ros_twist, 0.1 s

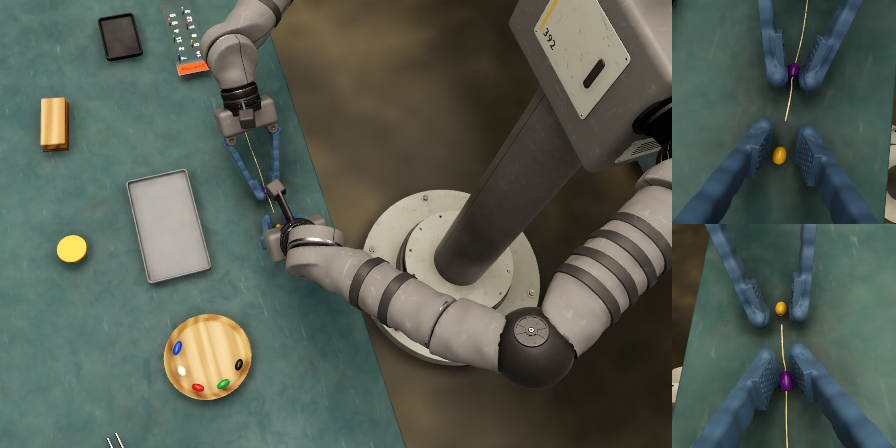R 568 -53 24, -4 73 -68, 100 6 0, 9. L 565 11 18, 2 -58 -82, -100 -4 0, 19. Camera 752 478 1203, -22 -34 -92, -94 33 10

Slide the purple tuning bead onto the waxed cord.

right_twist: {linear: {x: 0.000, y: 0.000, z: 0.000}, angular: {x: 0.00, y: 0.00, z: 0.00}}
right_gripper: {position: 0.006}
left_twist: {linear: {x: 0.000, y: 0.000, z: 0.010}, angular: {x: 0.00, y: 0.00, z: 0.00}}
left_gripper: {position: 0.020}
